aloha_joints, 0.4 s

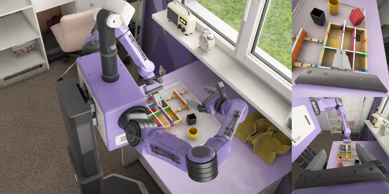R joints 155 66 23 120 20 -72 98, 382 -139 1185, -20 91 -37, 96 26 11, 94. L joints 96 59 32 111 -24 -19 84, 379 184 810, 6 -65 -75, -100 -9 0, 3. Torso joints 818. Base. Camera -276 -964 2276, 31 61 -73, 90 -44 1
[1.684, 1.033, 0.565, 1.932, -0.421, -0.340, 1.471, 0.03, 2.703, 1.146, 0.394, 2.100, 0.346, -1.260, 1.711, 1.00, 0.818, 0.000, 0.000, 0.000]

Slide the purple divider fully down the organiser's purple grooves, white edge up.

[1.633, 1.054, 0.610, 1.915, -0.405, -0.356, 1.435, 0.00, 2.701, 1.144, 0.396, 2.098, 0.348, -1.260, 1.711, 1.00, 0.818, 0.000, 0.000, 0.000]
